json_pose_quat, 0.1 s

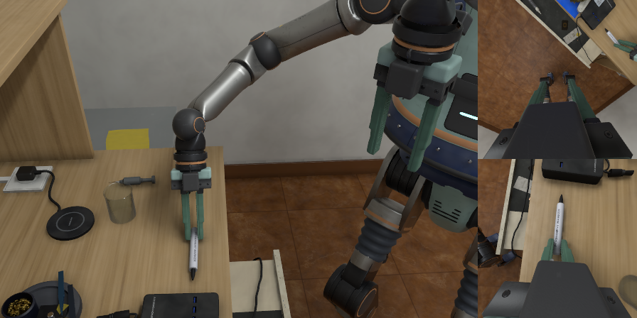R 465 -368 15, 35 35 -87, 71 -71 -1, 14. L 410 -23 361, 0 0 -100, 0 -100 0, 45. Camera 892 135 697, -60 -53 -60, -66 75 0
{"right": {"position": [0.465, -0.368, 0.015], "rotation": [0.100, -0.894, -0.369, -0.236], "gripper": 0.014}, "left": {"position": [0.410, -0.023, 0.361], "rotation": [0.000, 1.000, 0.000, 0.000], "gripper": 0.045}}

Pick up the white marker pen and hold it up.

{"right": {"position": [0.465, -0.368, 0.016], "rotation": [0.100, -0.894, -0.369, -0.235], "gripper": 0.000}, "left": {"rotation": [0.002, 1.000, 0.000, 0.002], "gripper": 0.041}}
